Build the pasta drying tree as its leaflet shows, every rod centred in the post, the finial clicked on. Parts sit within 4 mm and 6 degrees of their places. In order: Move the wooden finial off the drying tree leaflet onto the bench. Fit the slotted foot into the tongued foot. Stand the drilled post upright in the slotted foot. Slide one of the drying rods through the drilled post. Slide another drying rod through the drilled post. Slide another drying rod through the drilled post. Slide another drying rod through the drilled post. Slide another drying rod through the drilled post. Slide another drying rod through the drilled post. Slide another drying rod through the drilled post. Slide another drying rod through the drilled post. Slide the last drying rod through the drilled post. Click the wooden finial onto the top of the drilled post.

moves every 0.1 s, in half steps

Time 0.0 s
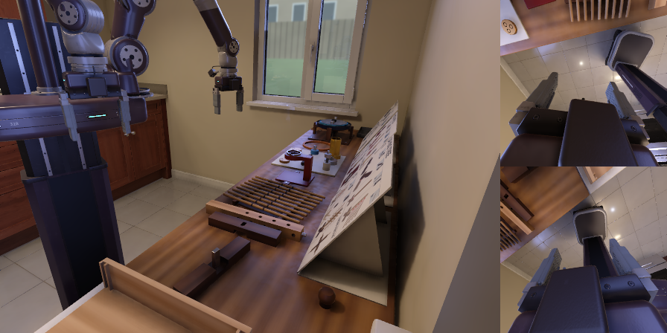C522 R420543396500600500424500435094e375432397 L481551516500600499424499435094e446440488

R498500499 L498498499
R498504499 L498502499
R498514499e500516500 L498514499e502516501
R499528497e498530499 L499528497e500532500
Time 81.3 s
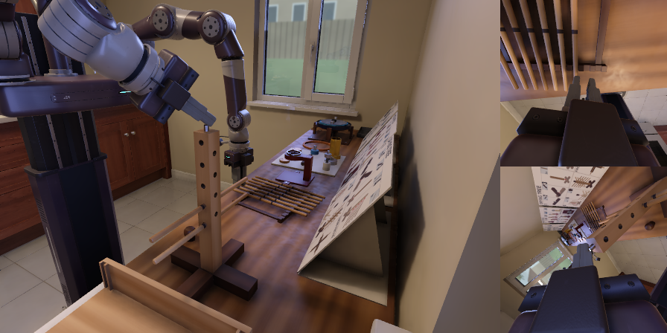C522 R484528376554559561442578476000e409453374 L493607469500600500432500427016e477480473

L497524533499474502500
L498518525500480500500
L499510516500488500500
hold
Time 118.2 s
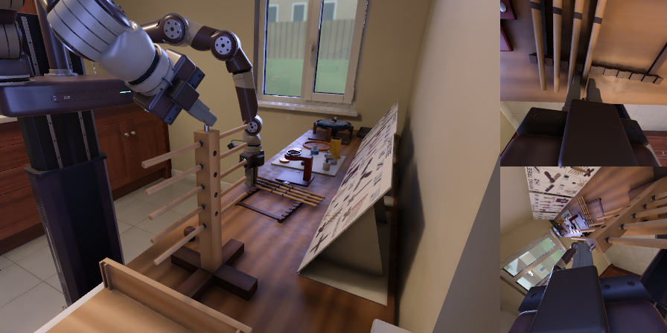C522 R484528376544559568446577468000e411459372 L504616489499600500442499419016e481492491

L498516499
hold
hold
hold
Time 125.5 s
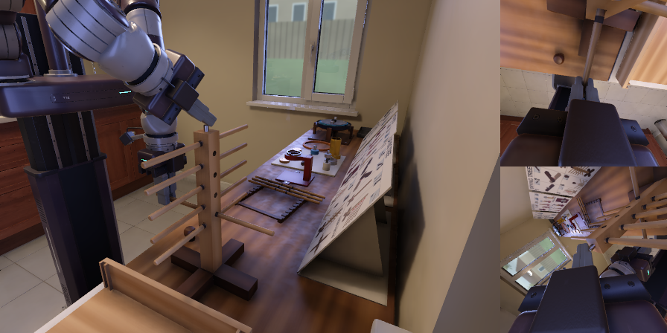C522 R484528376544559568446578467000e411459372 L456579388499600501452500412009e436469429

L507498498
hold
hold
L499498502500500500510
L501498503500500500507
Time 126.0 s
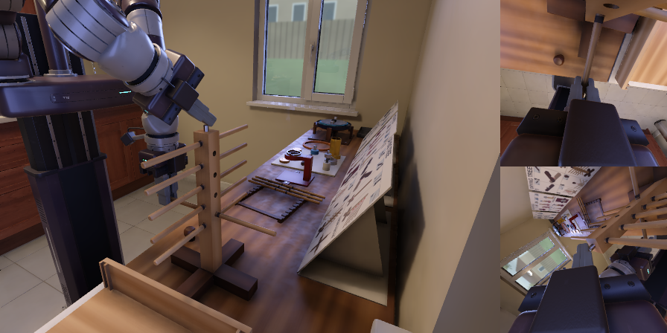C522 R484528376544559568446578467000e411459372 L456579388499600501452500412019e437470429

L501496503
L499478504
L501460509
L513460536
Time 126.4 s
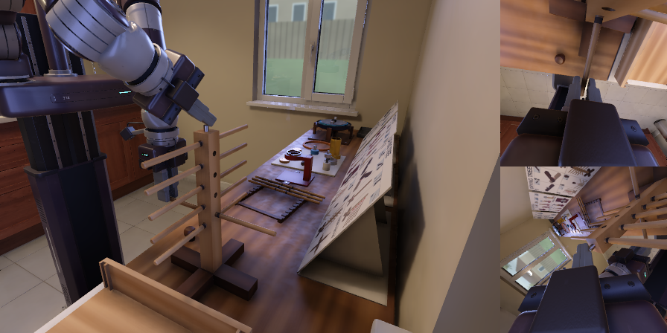C522 R484528376544559568446578467000e411459372 L456575388499600501452500412016e437466430

L525476570
L533496589
L539512597
L543526599500502500500
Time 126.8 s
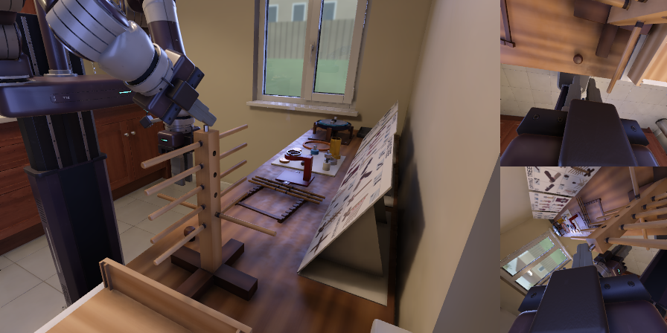C522 R484528376543559568446578467000e411459372 L463574405499600500452500412016e443458437

L544534595500504500500
L545536593
L545538593503504499500
L545538593
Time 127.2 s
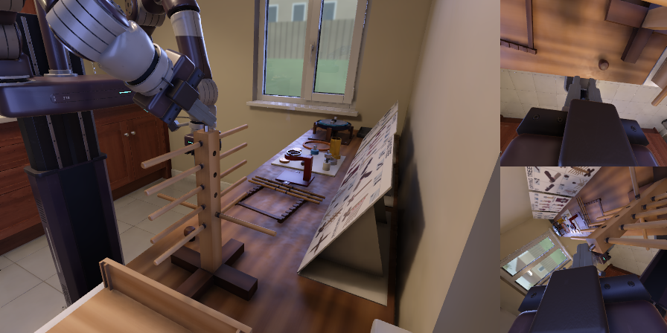C522 R484528376543559568446578467000e411459372 L473581424499600500450499413016e453460446

L544538595501504498500
L546538596501504498500
L545538593501504498500
L545538593500504500500
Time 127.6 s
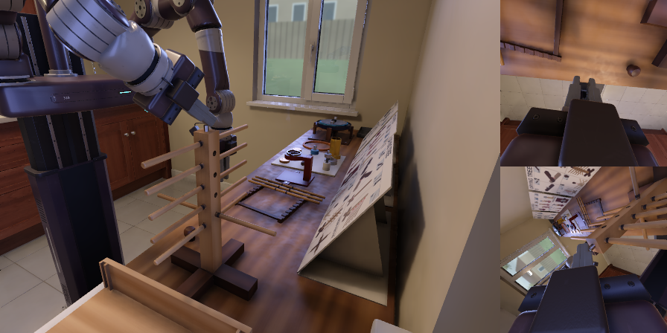C522 R484528376543559568446578467000e411459372 L482589443499600500448499415016e464465456

L545538593
L545538593501504498500
L545538593
L545538593503504499500
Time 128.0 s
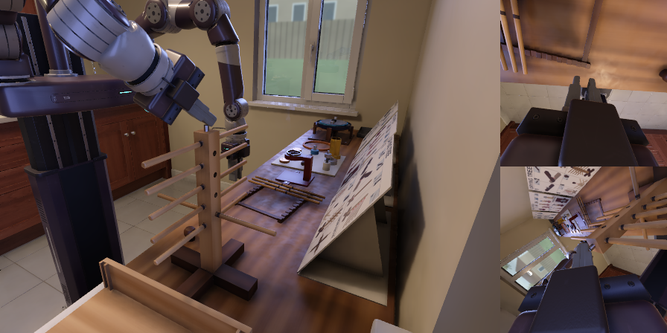C522 R484528376543559568446578467000e411459372 L491597462498600500446499416016e474472470

L545538593503504499500
L547538594501504498500
L545536591501504498500
L540532581
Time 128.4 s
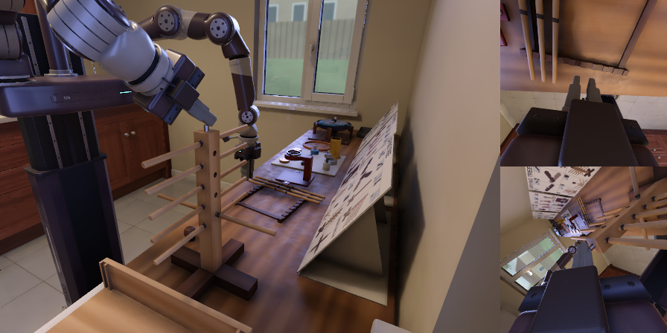C522 R484528376543559568446578467000e411459372 L501605481498600499444499417016e480481485

L533528570503502499500
L526522553
L519514538501502498500
L510506520
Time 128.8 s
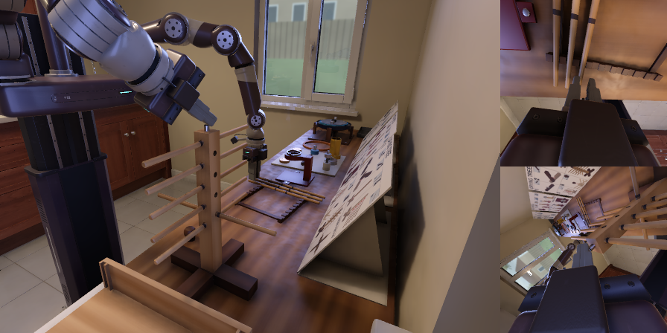C522 R484528376543559568446578467000e411459372 L507610493498600500443499418016e481488494

L502502507
hold
hold
hold
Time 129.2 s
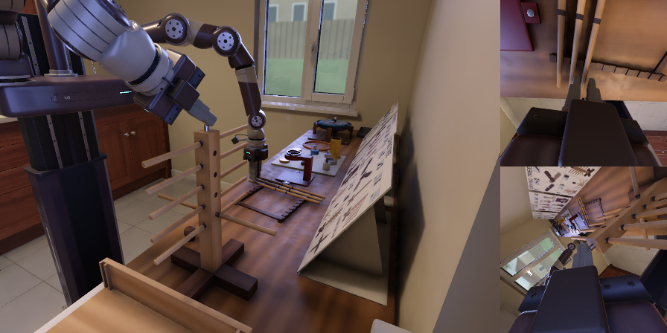C522 R484528376543559568446578467000e411459372 L507610494499600500442499418016e481488495

hold
L499498497
L497498497
hold
L498498499
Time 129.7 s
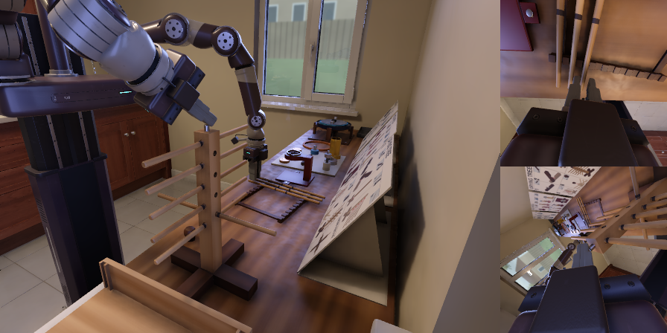C522 R484528376543559568446578467000e411459372 L507610493499600500442499418016e481488495

hold
L500500500
L500514500
L498530499
L498534499503500499500
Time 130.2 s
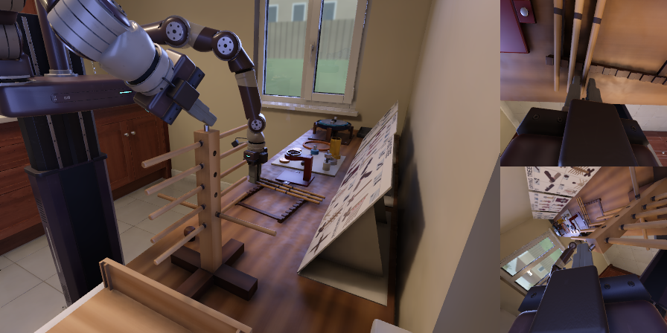C522 R484528376543559568446578467000e411459372 L507615493499600500442499418016e482491495

L500528500
L500516500
hold
hold
hold
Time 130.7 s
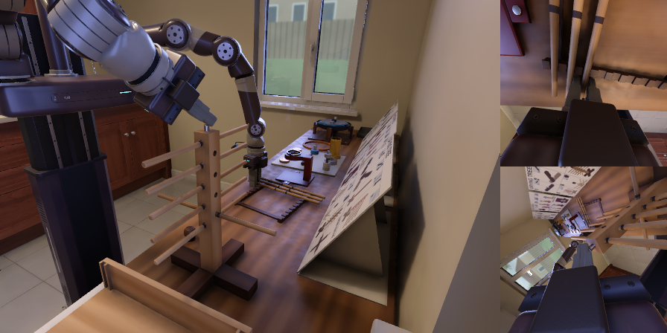C522 R484528376543559568446578467000e411459372 L507618493499600501442500418016e481495494

L498498499500500500484
hold
hold
hold
